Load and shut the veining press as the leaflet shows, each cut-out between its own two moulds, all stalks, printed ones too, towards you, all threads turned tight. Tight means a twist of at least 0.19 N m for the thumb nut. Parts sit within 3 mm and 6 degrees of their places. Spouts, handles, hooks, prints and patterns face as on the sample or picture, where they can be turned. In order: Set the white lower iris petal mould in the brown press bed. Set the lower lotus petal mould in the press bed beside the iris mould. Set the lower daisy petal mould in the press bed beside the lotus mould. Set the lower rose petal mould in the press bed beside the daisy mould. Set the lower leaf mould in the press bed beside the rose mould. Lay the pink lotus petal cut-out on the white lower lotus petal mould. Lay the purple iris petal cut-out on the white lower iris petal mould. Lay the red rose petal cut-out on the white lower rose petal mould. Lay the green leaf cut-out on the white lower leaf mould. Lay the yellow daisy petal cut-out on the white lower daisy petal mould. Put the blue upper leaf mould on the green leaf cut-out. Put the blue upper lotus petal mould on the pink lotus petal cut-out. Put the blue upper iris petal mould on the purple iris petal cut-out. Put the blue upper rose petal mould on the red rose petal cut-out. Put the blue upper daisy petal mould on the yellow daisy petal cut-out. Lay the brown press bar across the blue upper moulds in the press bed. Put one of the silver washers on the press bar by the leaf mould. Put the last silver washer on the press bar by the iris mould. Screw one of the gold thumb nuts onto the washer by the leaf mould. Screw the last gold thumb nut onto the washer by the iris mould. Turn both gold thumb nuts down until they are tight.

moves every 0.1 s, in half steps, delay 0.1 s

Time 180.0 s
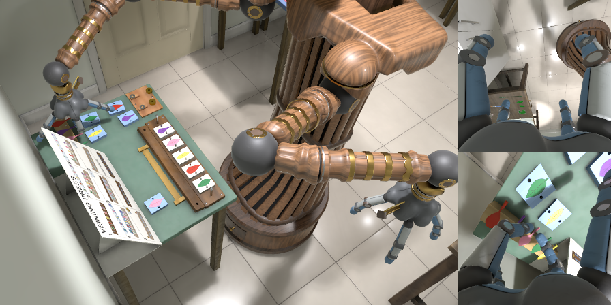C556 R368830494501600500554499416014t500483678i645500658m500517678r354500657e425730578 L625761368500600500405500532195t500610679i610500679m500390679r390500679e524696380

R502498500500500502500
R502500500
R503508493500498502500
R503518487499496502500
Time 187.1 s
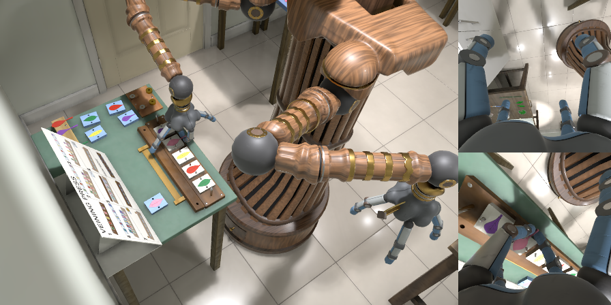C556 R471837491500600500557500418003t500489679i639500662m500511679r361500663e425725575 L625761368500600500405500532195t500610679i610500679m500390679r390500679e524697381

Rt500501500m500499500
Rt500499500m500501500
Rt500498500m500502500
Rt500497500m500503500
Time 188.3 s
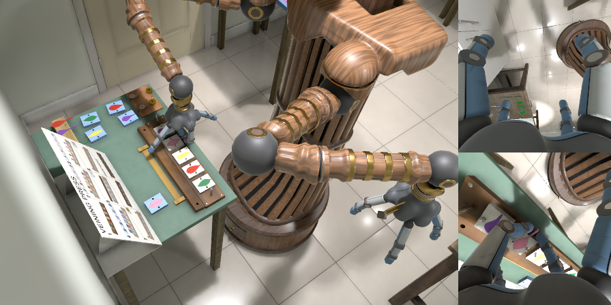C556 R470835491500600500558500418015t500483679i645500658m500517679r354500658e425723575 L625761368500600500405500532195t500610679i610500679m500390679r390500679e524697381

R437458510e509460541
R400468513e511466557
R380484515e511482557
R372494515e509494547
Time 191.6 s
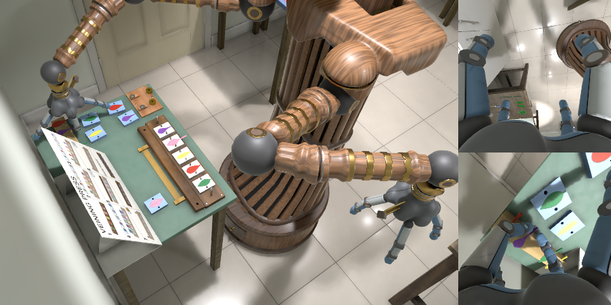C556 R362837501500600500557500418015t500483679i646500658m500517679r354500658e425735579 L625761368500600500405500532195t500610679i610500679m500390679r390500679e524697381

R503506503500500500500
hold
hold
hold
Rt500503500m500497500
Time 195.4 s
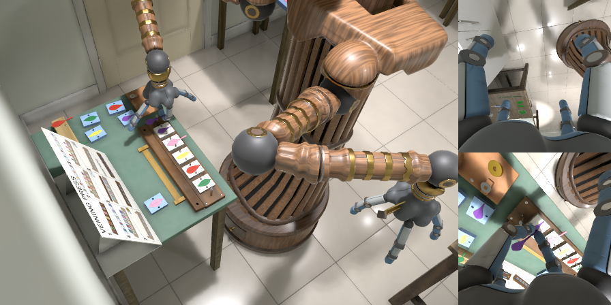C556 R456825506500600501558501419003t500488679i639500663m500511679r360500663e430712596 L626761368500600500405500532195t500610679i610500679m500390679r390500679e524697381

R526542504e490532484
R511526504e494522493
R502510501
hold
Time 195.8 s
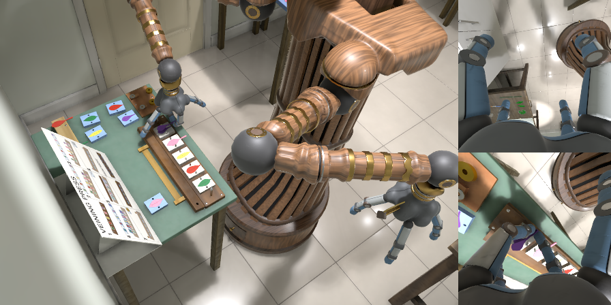C556 R461833506500600501558500419003t500488679i639500663m500511679r360500663e429717594 L625761368500600500405500532195t500610679i610500679m500390679r390500679e524697381

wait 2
R500500502
hold
R501500504
hold
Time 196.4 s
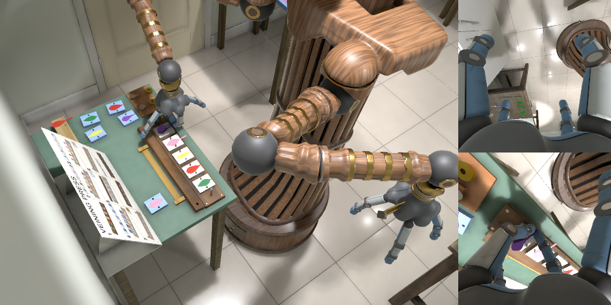C556 R460834506501600501558500419003t500488679i639500663m500511679r360500663e429718594 L625761368500600500405500532195t500610679i610500679m500390679r390500679e524697381

R500500502
hold
hold
R502504501
R502508501
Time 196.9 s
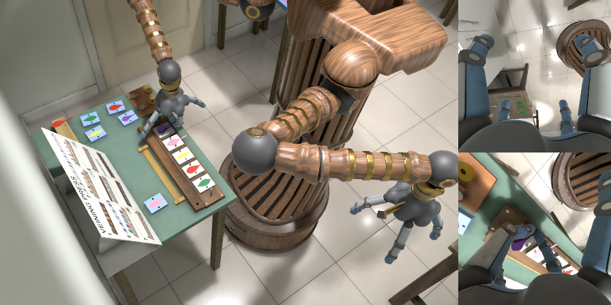C556 R460834507501600501558500419003t500488679i639500663m500511679r360500663e429718594 L625761368500600500405500532195t500610679i610500679m500390679r390500679e524697381

R502510501
R500510502
R500510502
R500508502
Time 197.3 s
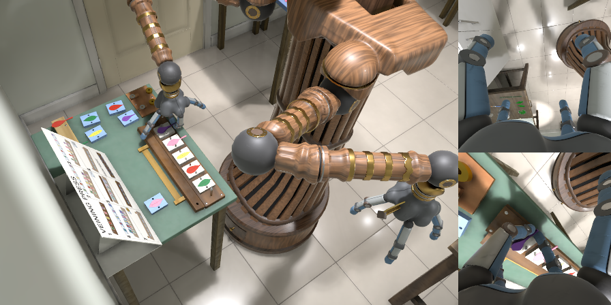C556 R460837507501600501558500419003t500488679i639500663m500511679r360500663e428720594 L625761368500600500405500532195t500610679i610500679m500390679r390500679e524697381

R502504501
hold
hold
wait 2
Rt500501500
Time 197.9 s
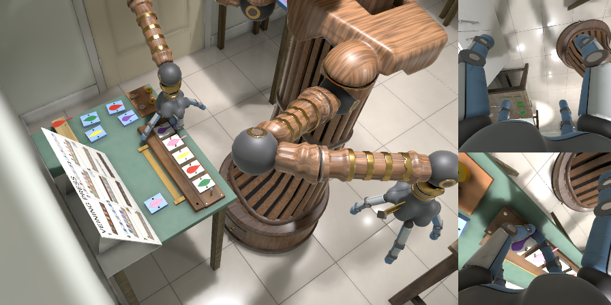C556 R460837507501600501558500419003t500488679i639500663m500511679r360500663e428721594 L625761368500600500405500532195t500610679i610500679m500390679r390500679e524697381

Rm500499500
Rt500499500m500501500
Rm500501500
Rt500498500m500502500
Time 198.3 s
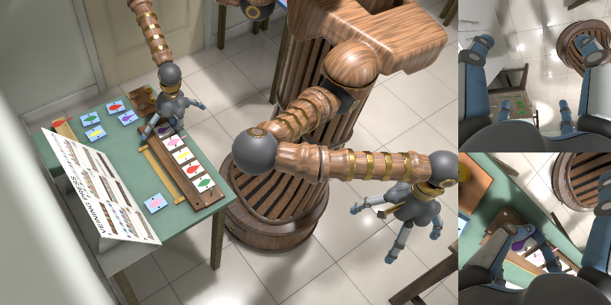C556 R460837507501600501558500419005t500487679i639500663m500512679r360500663e428721594 L625761368500600500405500532195t500610679i610500679m500390679r390500679e524697381

Rt500497500m500503500
Rt500496500i502500499m500506500r499500499
Ri504500497m500505500r496500497
Ri505500496m500503500r495500496
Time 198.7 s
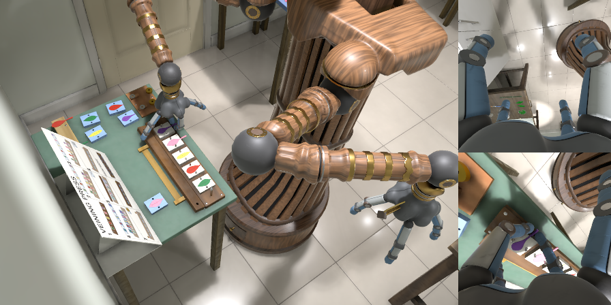C556 R460837507501600501558500419014t500483679i641500662m500516679r359500662e428721594 L625761368500600500405500532195t500610679i610500679m500390679r390500679e524697381

Ri504500496r496500496
R500496502i503500497r498500498
R500478502i502500498r498500498
R497456503
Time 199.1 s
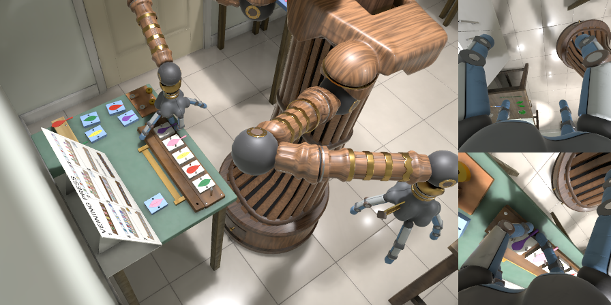C556 R460835507501600501558500419015t500483679i645500658m500517679r355500658e429719594 L625761368500600500405500532195t500610679i610500679m500390679r390500679e524697381

R474434510e516446525
R445424519e524436544
R410442527e527454555
R384470529e522480550
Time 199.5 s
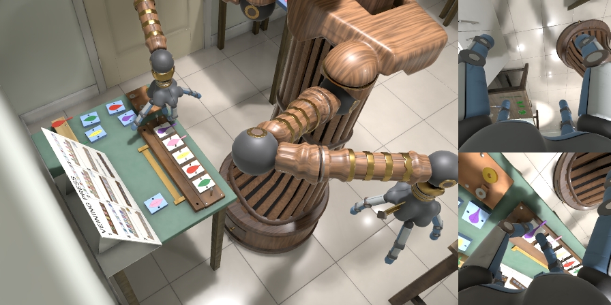C556 R449822510500600501558500419015t500483679i645500658m500517679r354500658e433708603 L626761368500600500405500532195t500610679i610500679m500390679r390500679e524697381

R369492526500502500500e513502540
R366498523e505514523
R367500518e499514506
R367498512e493520496
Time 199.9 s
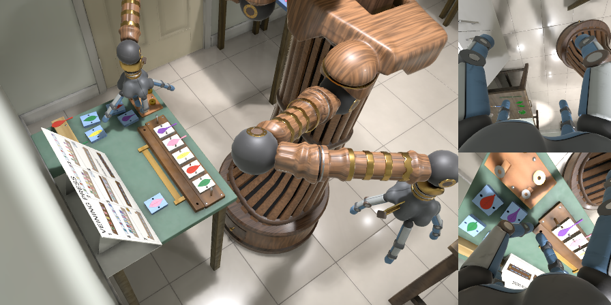C556 R420821515502600501558500418015t500483679i645500658m500517679r354500658e435709609 L625761368500600500405500532195t500610679i610500679m500390679r390500679e524697381

R368498506e489524486
R367498504e484528473
R367500502499502504500e482528465
R366500498e479530455
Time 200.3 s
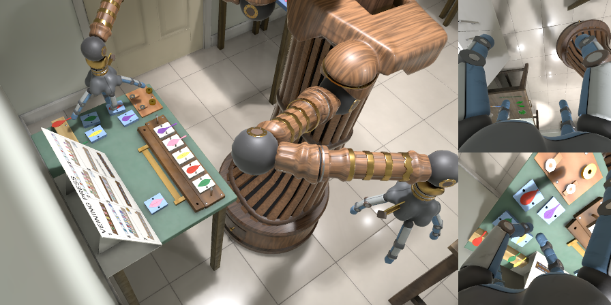C556 R390820516501600500557499418015t500483679i645500658m500517679r354500658e432715605 L625761368500600500405500532195t500610679i610500679m500390679r390500679e524696381

R369506493e473540438
R373512490e474548432
R387524491e478550431
R410536492e480552431
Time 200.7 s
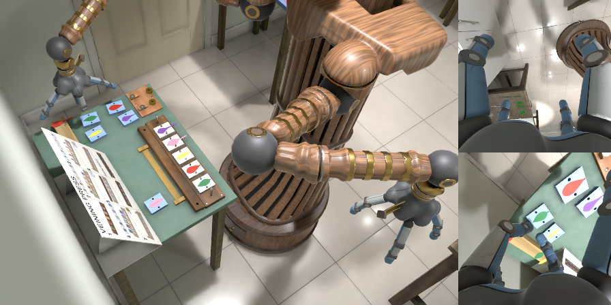C556 R363823515502600500557499418015t500483679i645500658m500517679r354500658e427724592 L625761368500600500405500532195t500610679i610500679m500390679r390500679e524696381

R446540496e489540451
R477534497
R494520499
hold
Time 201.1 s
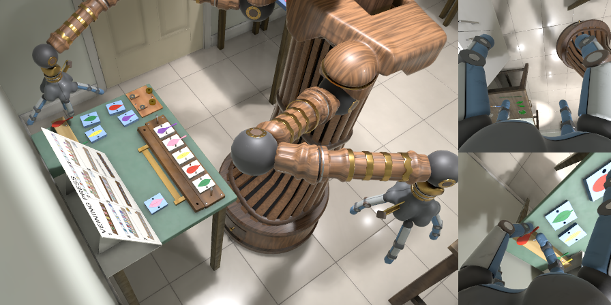C556 R355830514501600500557500418015t500483679i645500658m500517679r354500658e426730585 L625761368500600500405500532195t500610679i610500679m500390679r390500679e524697381

hold
hold
hold
hold
R504496499
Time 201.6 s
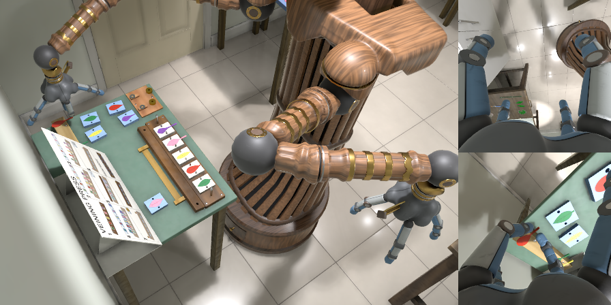C556 R355831514500600500557500418015t500483679i645500658m500517679r354500658e426730585 L625761368500600500405500532195t500610679i610500679m500390679r390500679e524697381

hold
hold
hold
R503510493
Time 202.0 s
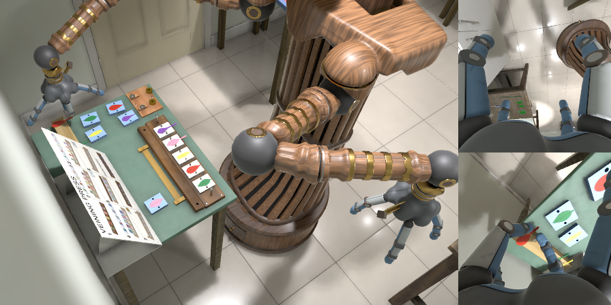C556 R355830514500600500557500418015t500483679i645500658m500517679r354500658e426730586 L625761368500600500405500532195t500610679i610500679m500390679r390500679e524697381

R503520487
R505526487
R504524491
R501520498
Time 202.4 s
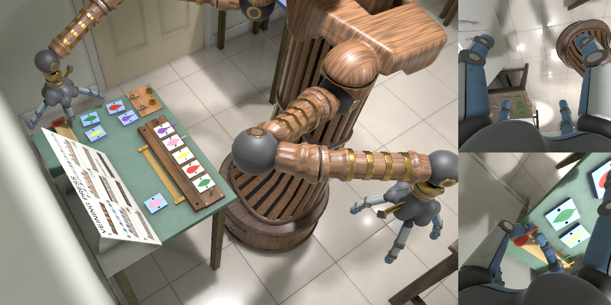C556 R356835511500600500557500418015t500483679i645500658m500517679r354500658e425734583 L625761368500600500405500532195t500610679i610500679m500390679r390500679e524697381

R502514501
R502506501
hold
hold
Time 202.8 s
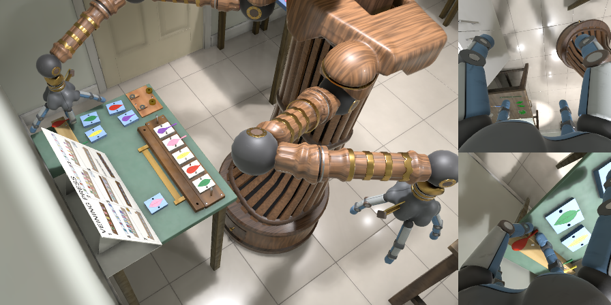C556 R356838511500600500557500418015t500483679i645500658m500517679r354500658e425735583 L625761368500600500405500532195t500610679i610500679m500390679r390500679e524697381

Rt500503500m500496500
Rt500505500m500494500
Rt500505500m500494500
Rt500505500m500493499
Rt500505500m500493499
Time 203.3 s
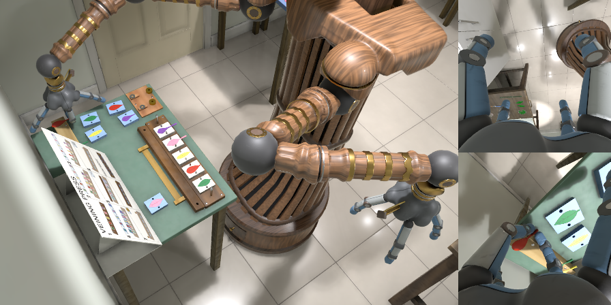C556 R356838511500600500557500418005t500488679i645500658m500512680r354500658e425735583 L625761368500600500405500532195t500610679i610500679m500390679r390500679e524697381

Rt500501499m500497498
Rt500502498i498500502m500496497r502500502
R502488501i496500504r504500504
R502476501i495500504m500497499r505500504
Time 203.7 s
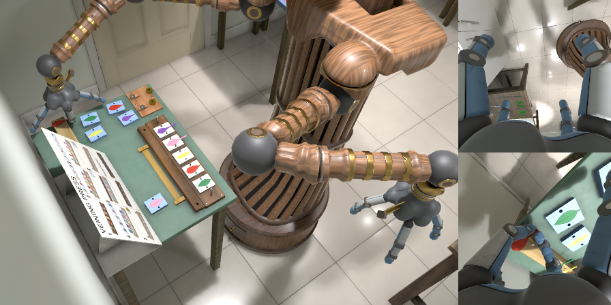C556 R356838511500600500557500418003t500488679i645500659m500511679r355500658e425735583 L625761368500600500405500532195t500610679i610500679m500390679r390500679e524697381

R502472501t500502499i496500503e497486495
R502476501e498488490
R500484500i499500501m500497498r501500501
R500494500
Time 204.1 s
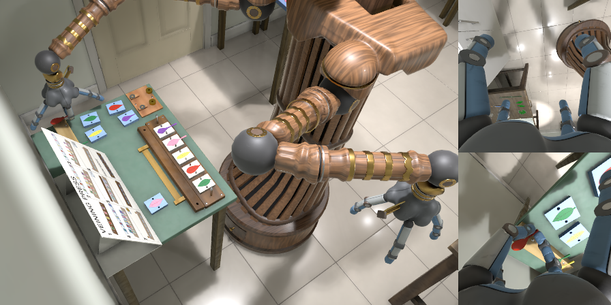C556 R356833511500600500557500418003t500489679i640500662m500511680r360500662e425731583 L625761368500600500405500532195t500610679i610500679m500390679r390500679e524696381

hold
hold
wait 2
R503498503
hold
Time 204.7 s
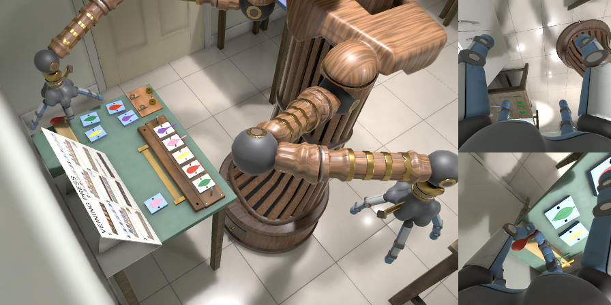C556 R356832511500600500557500418003t500489679i639500663m500511679r360500663e425731583 L625761368500600500405500532195t500610679i610500679m500390679r390500679e524696381

hold
hold
R516488498
R534478496
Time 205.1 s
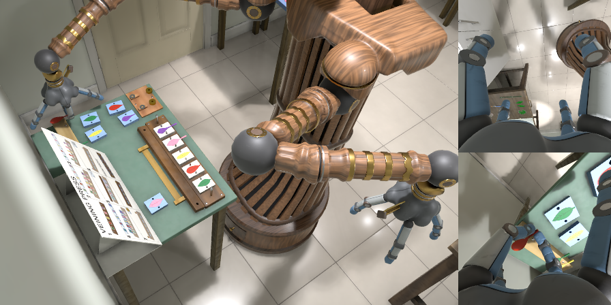C556 R357832511500600500557500418003t500489679i639500663m500511679r360500663e426731584 L625761368500600500405500532195t500610679i610500679m500390679r390500679e524696381

R563476490
R592480483e506472527
R612484478e508462525
R622488476500498498500e506468517
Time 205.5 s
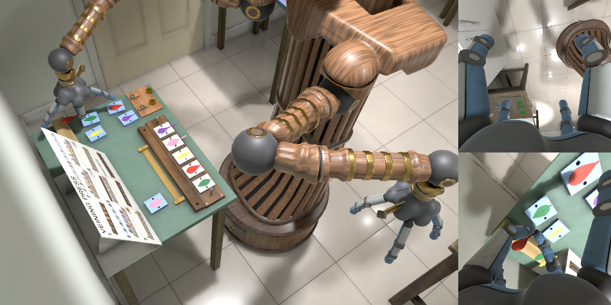C556 R375828507499600500557501418003t500489679i639500663m500511679r360500663e427723592 L625761368500600500405500532195t500610679i610500679m500390679r390500679e524696381

R625492473e505478511
R624494469e503482503
R622494468e501484494
R624496467e499486486
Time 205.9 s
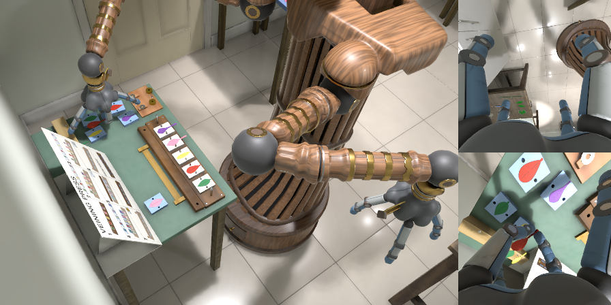C556 R401826501499600500557501418003t500489679i639500663m500511679r360500663e429717594 L625761368500600500405500532195t500610679i610500679m500390679r390500679e524696381

R623496465e497490476
R623498463e493496471
R620498460e491500461
R620498458e490498449
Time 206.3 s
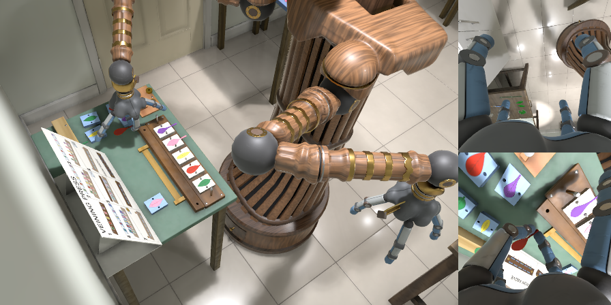C556 R428826492499600500557500418003t500489679i639500663m500511679r360500663e428714588 L625761368500600500405500532195t500610679i610500679m500390679r390500679e524696381

R620500458e490502441
R619500456e490508430
R616502453500498498500e491508424
R616502451e494512411
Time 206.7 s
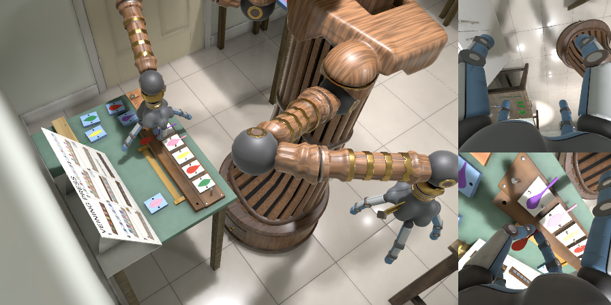C556 R453826482499600500558500418003t500489679i639500663m500511679r360500663e426714573 L625761368500600500405500532195t500610679i610500679m500390679r390500679e524697381

R613504449e496518404
R613504445e501522397
R611508446e506526394
R601512448500498498500e511528397
